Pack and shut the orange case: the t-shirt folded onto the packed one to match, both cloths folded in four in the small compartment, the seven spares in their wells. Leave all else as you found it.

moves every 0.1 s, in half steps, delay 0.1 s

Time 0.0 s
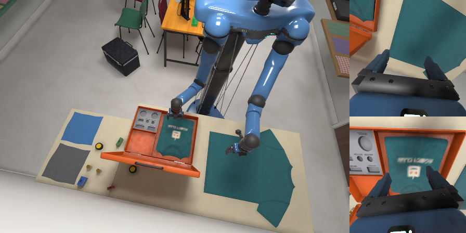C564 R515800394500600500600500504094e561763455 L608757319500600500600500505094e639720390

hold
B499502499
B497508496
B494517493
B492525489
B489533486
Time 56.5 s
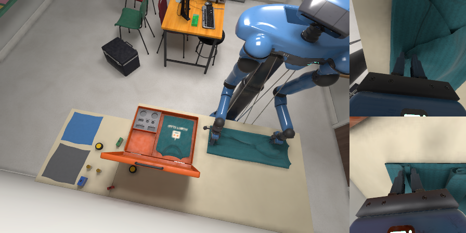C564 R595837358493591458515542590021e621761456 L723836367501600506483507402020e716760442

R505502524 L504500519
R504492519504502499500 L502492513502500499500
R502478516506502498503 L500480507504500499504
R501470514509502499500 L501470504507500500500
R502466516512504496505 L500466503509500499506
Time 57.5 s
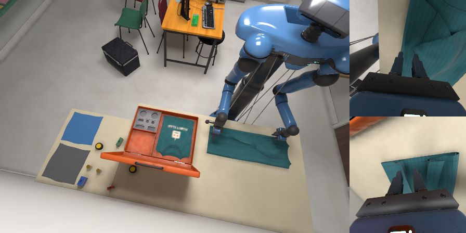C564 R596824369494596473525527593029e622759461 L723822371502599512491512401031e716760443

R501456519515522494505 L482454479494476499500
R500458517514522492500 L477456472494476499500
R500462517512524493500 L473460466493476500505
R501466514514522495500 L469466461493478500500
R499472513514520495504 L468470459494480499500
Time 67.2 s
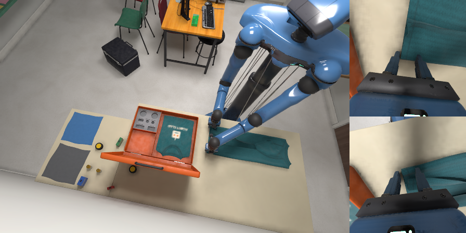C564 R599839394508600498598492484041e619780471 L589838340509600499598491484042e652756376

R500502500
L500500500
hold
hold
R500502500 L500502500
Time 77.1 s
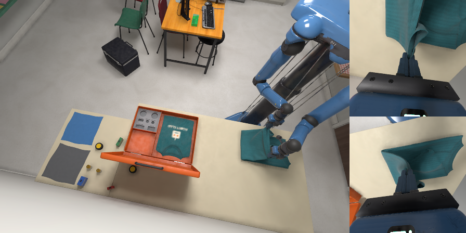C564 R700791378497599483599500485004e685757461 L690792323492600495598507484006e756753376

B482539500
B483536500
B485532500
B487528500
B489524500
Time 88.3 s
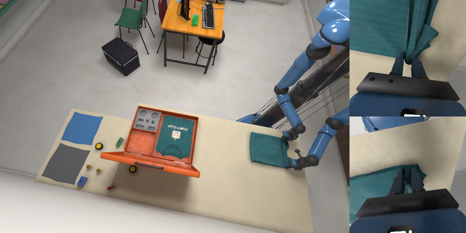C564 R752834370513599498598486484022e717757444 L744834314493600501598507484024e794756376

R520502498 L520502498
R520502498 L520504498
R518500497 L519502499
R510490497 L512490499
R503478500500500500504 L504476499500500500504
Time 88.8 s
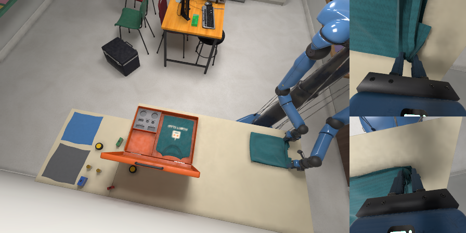C564 R757834369513599498598487484022e719757442 L749834314493600501598508484024e796756378

R498470501 L500468500
R497468502500500500508 L498464501500500500506
R496466501 L498464501
R493466500500500500512 L498466501500500497505
R487466502501500502500 L493468500
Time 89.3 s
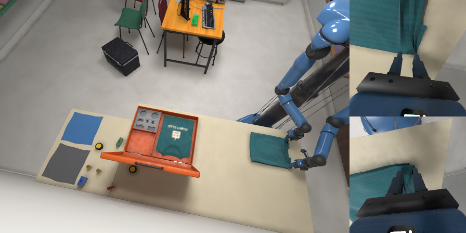C564 R757827369513599498598487484030e718757443 L749826313492600501598508484030e797757379

R481468504501500504505 L484468502500500497504
R472468506502500506500 L475468506
R463468507502500506504 L466468507499500496505
R453470507500500507500 L453470510
R444474508501500509505 L441472511499500498504
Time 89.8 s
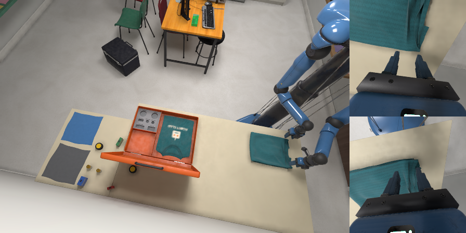C564 R749817371509600498598491484043e716757447 L742817315496600501599504484044e794756377

R438478510503500508500 L438478513500500497500
R438482510502500506503 L433482514500500497503
R440486509502500506500 L435486513500500497500
R443490510502500506500 L438490513
R449494508499500506500 L444494511499500498500
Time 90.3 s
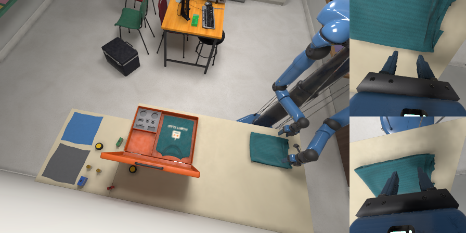C564 R732811373503600500599497484051e715757452 L725811318499600500599501484051e784753371

R454496509501500504504 L450494509499500498504
R459498508501500504500 L455496510
R465498506 L461498508
R481498504 L479500505
hold
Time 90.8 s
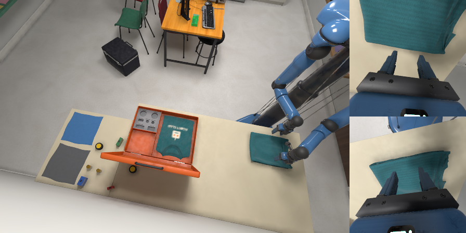C564 R721811375500600500599500484055e715757455 L712811321500600500599500484055e776751368

hold
hold
L500498500
R500500500
L497498500
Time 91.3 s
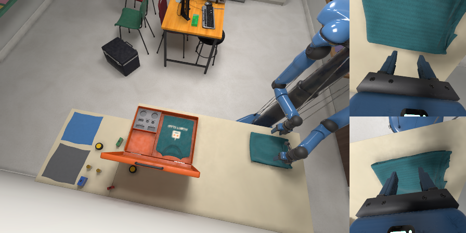C564 R721811375500600500599500484055e715757455 L712811321499600500599501484055e777751368

hold
hold
hold
B502496500
B507486500
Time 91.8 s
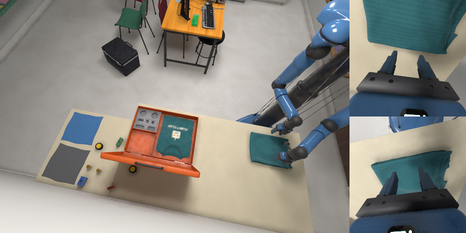C564 R721811375500600500599500484055e714757455 L712810321499600500599501484055e776751368

B513472500
B518461500
B522453500
B524451500
B522455500
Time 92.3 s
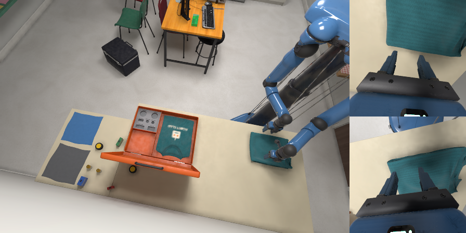C564 R696811379500600500599500484055e691757458 L687810325500600500599500484055e752751372

B517464500
B511476500
hold
hold
hold
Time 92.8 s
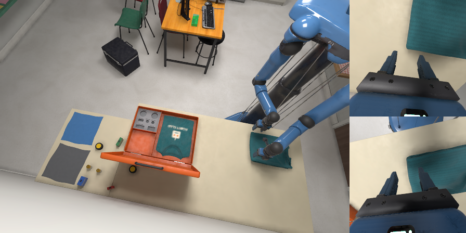C564 R685811381500600500599500484055e679757460 L676811326500600500599500484055e740751374

hold
hold
hold
hold
hold
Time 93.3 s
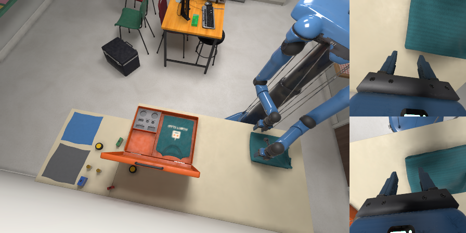C564 R684811381500600500599500484055e679757460 L675811326500600500599500484055e740751374

hold
hold
R502510499499500498500 L504510502499500498500
R500522497499500496500 L502522503499500496500
R501532494500500493500 L502532506500500493500
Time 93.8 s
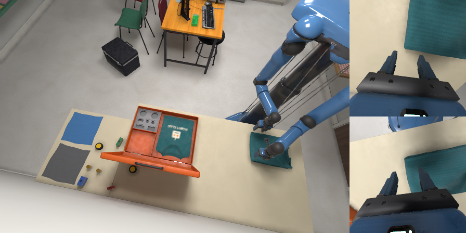C564 R686813381501600500599499484055e679757460 L677813327501600500599499484055e740751374

R501538492500500493497 L505538506499500491497
R504548492499500491500 L508548504499500491500
R507554493496500491500 L508554504499500491500
R506556495496500491500 L507556503499500491500
R502556499499500491500 L505556504499500491500
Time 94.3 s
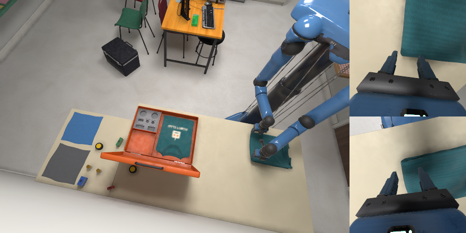C564 R687827379510600498598490484052e679757459 L678827328510600499598490484052e736749373

R500550500 L501550502
R500542500 L500544500
R500532500 L500532500
R500524500 L501524502
R500512500 L500512500
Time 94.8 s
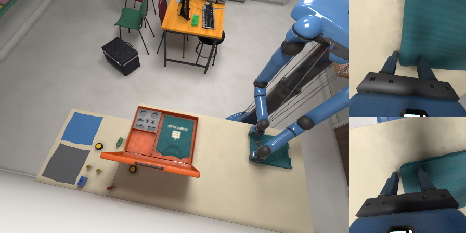C564 R687838379512599498598488484052e679757456 L679838328512599498598488485052e732746370

hold
R500500500
L501500502
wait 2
L500502500
hold
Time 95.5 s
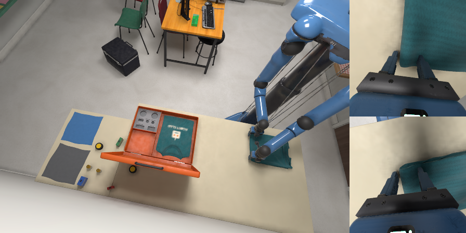C564 R687838379512599498598488484052e679757456 L679838328512599498598488485052e731746370

hold
hold
L500502500
R500504500 L500504500
R502506499 L500506500
R503506500 L500508500
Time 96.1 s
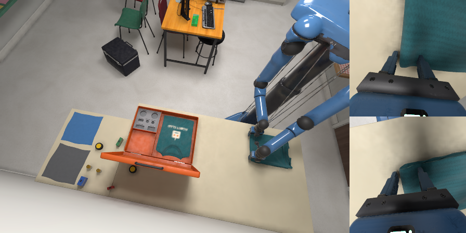C564 R687839379512599498598488484052e679757456 L679839328512599498598488485052e731745369

R501506502 L503508500
R501506502 L503506500
R500506500 L501508502
R500506500 L500508500
L503508500
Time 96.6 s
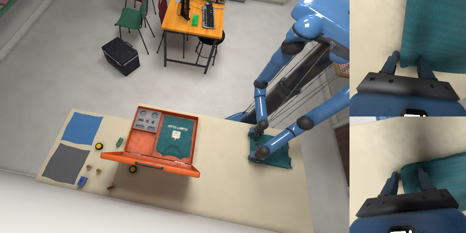C564 R687840379512599498598488484052e679757456 L679841328512599498598488485052e730745369

hold
R500504500500500500495 L503506500501500502495
hold
R503504500501500502491 L504508499500500500491
L506508501
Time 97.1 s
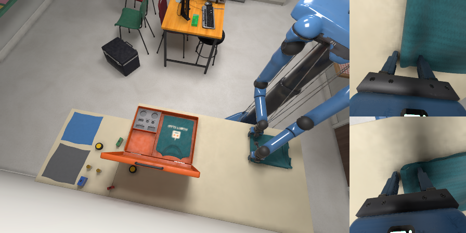C564 R687840378512599498598487484044e679757455 L679841328512599498598487485052e730745369

R501506502501500502495 L506506501501500502486
R503506500
R500504500500500500493 L503508500501500502493
R500506500
R501508502501500502496 L501508502501500502496
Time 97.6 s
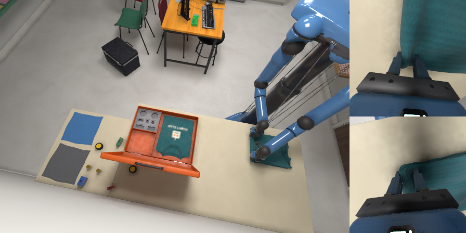C564 R688840378513599498598487484033e679757455 L680840328513599498598487485032e731745369

L503508500
R498506501501498502494 L503508500501500502493
R500506503 L503506500
R501508502501500502494 L503508500501500502494
L503508500
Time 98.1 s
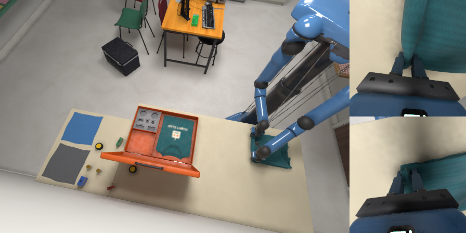C564 R689840378512599498598487484021e679757455 L680840328512599498598488485021e732746370

R501508502501500502490 L506508501502500499490
R506506501501500502490 L509508499502500499490
R506508501501500502493 L512508499500500500492
R503508500501500502493 L509508499500500500492
R501508502501500502495 L504508499501500502494
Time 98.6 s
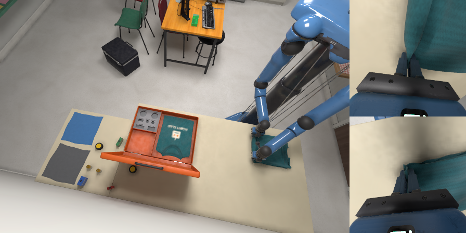C564 R690840378512599498598488484010e679757455 L681840328512599498598488485011e733747370

R500508503500500500495 L504508499501500502495
R498506501500500500495 L503508498500500500495
hold
hold
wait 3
R501498502503498500500 L504500499
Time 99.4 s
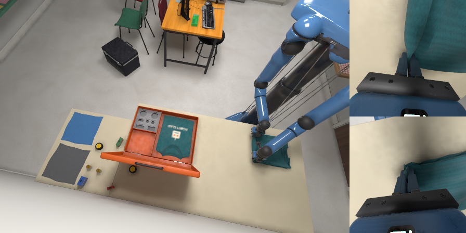C564 R690840378512599497598488484009e679757455 L681840328512599498598488485010e733747370

R504490502504498502500 L508494497501502502500
R504486499 L508490497
R504484499 L506486498501500502500
R503482500501500502500 L506484498
R504482502501500504500 L504482499500500503500
